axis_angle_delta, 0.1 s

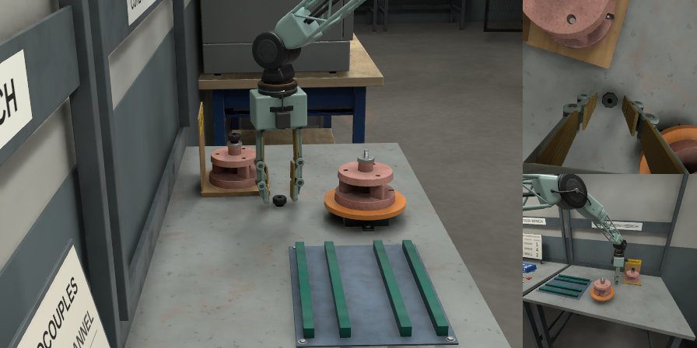R 905 -525 35, -1 0 -100, -98 -18 1, 56. Base. Camera 943 1118 683, 0 -94 -35, -100 0 -2

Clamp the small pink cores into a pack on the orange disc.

position: 0.0 0.0 -0.8; rotation: -0.54 -0.83 -0.13 0.2; gripper: 5.0
